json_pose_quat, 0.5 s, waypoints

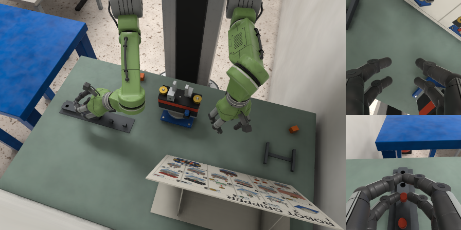R 506 -248 868, 1 -86 -50, -100 -1 0, 0, tips 19 -7 144, 18 4 143, -18 12 145, -18 -12 145. L 452 261 909, 0 0 -100, 54 -84 0, 38, tips 18 27 147, 18 -27 146, -18 -27 147, -18 27 147. Base. Camera 834 206 1603, -46 -15 -88, -30 95 -1
{"right": {"position": [0.506, -0.248, 0.868], "rotation": [0.348, 0.616, -0.610, 0.355], "gripper": 0.000, "thumb": [0.019, -0.007, 0.144], "index": [0.018, 0.004, 0.143], "middle": [-0.018, 0.012, 0.145], "ring": [-0.018, -0.012, 0.145]}, "left": {"position": [0.452, 0.261, 0.909], "rotation": [0.002, 0.960, 0.281, 0.001], "gripper": 0.038, "thumb": [0.018, 0.027, 0.147], "index": [0.018, -0.027, 0.146], "middle": [-0.018, -0.027, 0.147], "ring": [-0.018, 0.027, 0.147]}, "base": [0.000, 0.000, 0.000]}

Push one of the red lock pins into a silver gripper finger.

{"right": {"position": [0.464, -0.178, 0.915], "rotation": [0.312, 0.509, -0.773, 0.213], "thumb": [0.019, -0.002, 0.142], "index": [0.018, -0.002, 0.140], "middle": [-0.018, -0.002, 0.140], "ring": [-0.018, 0.002, 0.140]}, "left": {"rotation": [0.000, 0.959, 0.282, 0.000], "gripper": 0.037, "thumb": [0.018, 0.027, 0.146], "index": [0.018, -0.027, 0.147], "middle": [-0.018, -0.028, 0.147]}}
